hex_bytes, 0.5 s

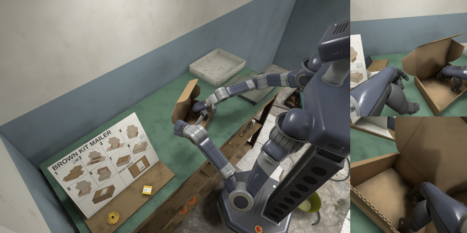R 133 993 890, -1 100 0, -97 -1 23, 38, tips 15 10 124, 15 83 125, 6 43 74, -10 41 66, -21 39 60. L 50 859 698, 26 84 47, 84 3 -54, 44, tips 15 -6 125, 15 -87 126, 6 -44 75, -10 -40 66, -22 -39 60. Base. Camera 1840, -1 74 67, 100 1 0

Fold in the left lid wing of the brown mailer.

80380880F8008008009A78008008008008008008008008008008008008008008006FD642768ABF98E4E489C800800800800800800800800800800800800800800800800800800
